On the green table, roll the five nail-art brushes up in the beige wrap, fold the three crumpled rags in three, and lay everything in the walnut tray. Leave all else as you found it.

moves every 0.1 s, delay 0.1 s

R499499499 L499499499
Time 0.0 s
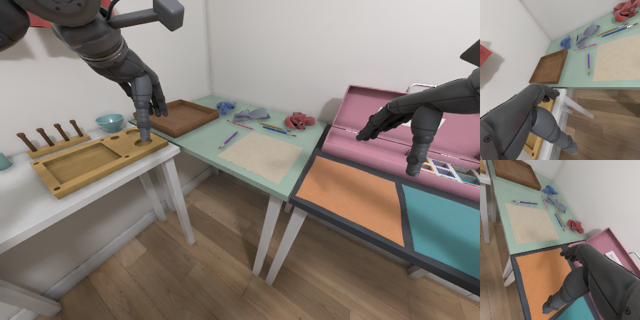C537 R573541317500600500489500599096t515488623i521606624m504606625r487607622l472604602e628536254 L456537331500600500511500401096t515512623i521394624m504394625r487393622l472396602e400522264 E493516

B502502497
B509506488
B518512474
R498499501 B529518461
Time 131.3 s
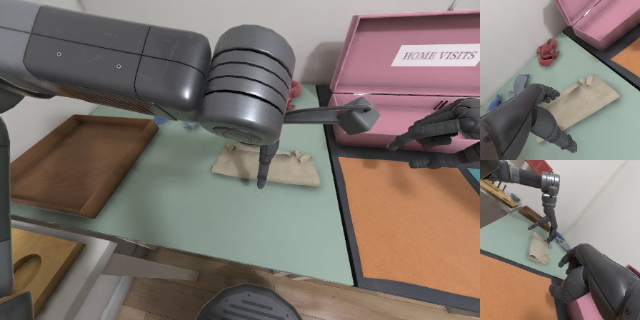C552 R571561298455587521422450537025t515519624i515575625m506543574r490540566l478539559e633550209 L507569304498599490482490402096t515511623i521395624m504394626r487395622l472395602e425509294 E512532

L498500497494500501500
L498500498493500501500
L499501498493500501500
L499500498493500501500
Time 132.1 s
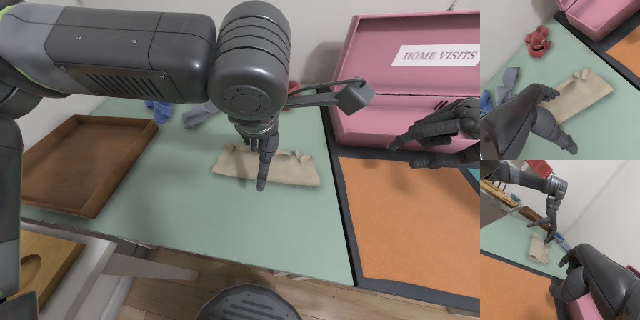C552 R571561298455587521422450537025t515519624i515575625m506543574r490540566l478539559e633550209 L507571301495596473483473405096t515512623i521395624m504394625r487393622l472395602e425512295 E512532

L499511501e502501501
L499511501e500503502
L500507505
L500504509
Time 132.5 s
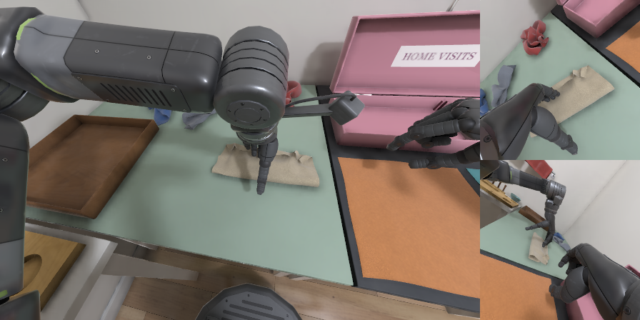C552 R571561298455587521422450537025t515519624i515575625m506543574r490540566l478539559e633550210 L507575302495596473483473405096t515512623i521395624m504394625r487393622l472395602e426513296 E512532

L501501513
L501500513
L502498513
L502499513
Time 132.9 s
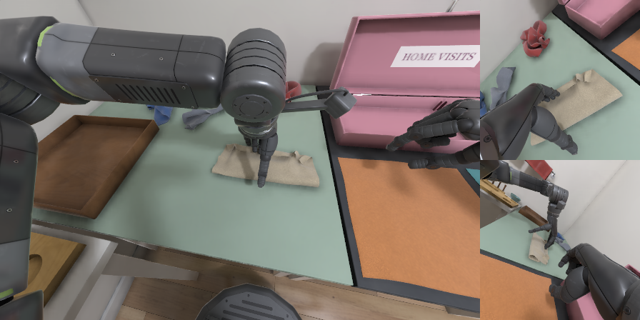C552 R571561298455587521422450538025t515519624i515575625m506543574r490540566l478539559e633550210 L508576308495596473483472405096t515512623i521395624m504394625r487393622l472395602e426515297 E512532

L502499513
L501499513
L502499513
L503497513
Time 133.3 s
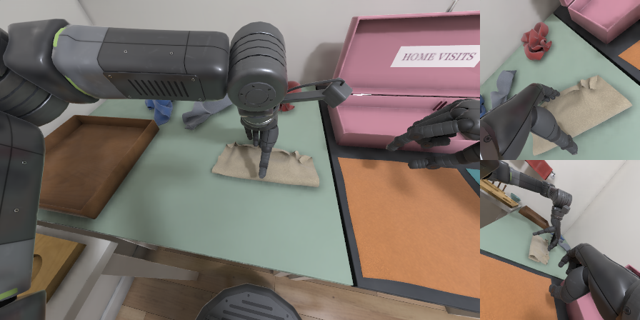C552 R571561298455587521422450537025t515519624i515575625m506543574r490540566l478539559e633550210 L509576313495596473483472405096t515512623i521395624m504394625r487393622l472395602e427516298 E512532

L508485509
L513473504
L511476500e513487496
Le506494498
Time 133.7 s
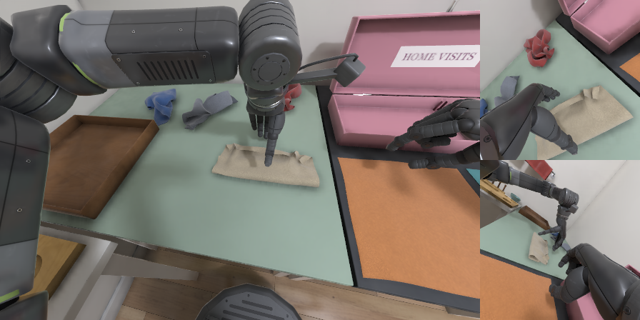C552 R571561298455587521422450537025t515519624i515575625m506543574r490540566l478539559e633550209 L513569316495596473483473405096t515512623i521395624m504394625r487393622l472395602e430515298 E512532

L499498500
hold
hold
hold
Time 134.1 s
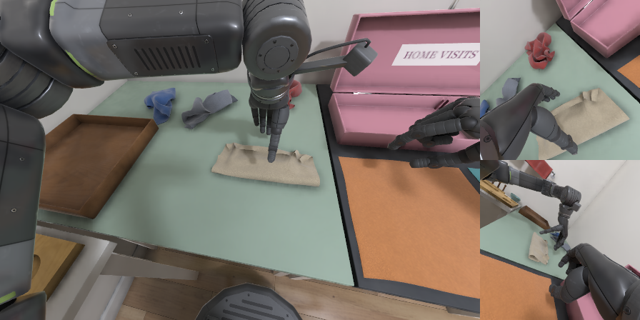C552 R571560297455587521422450538025t515519624i515575625m506543574r490540566l478539559e633550209 L513568316495596473483472405096t515512623i521395624m504394625r487393622l472395602e432513297 E512532

hold
hold
L498499500
hold
hold
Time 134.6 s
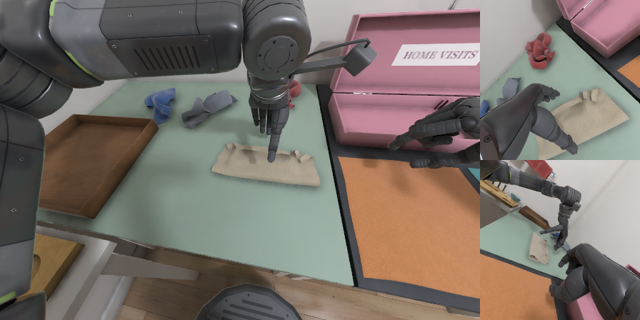C552 R571561297455587521422450537025t515519624i515575625m506543574r490540566l478539559e633550209 L513568316495596473483473405096t515512623i521395624m504394625r487393622l472395602e431513297 E512532

L499499499
hold
L503497499503500499500
L510494499509500498500
L517491499513500497500
L521492500515500497500
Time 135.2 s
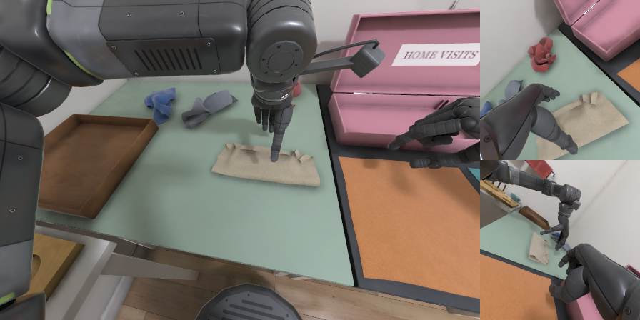C552 R571560297455587521422450537025t515519624i515575625m506543574r490540566l478539559e634550209 L516567316497598480483480404096t515512623i521395624m504394625r487393622l472395602e432512296 E512532

L521495500515500497500
L520499500515500497500
L520503500516500497500e522492496
L519506500515500497500
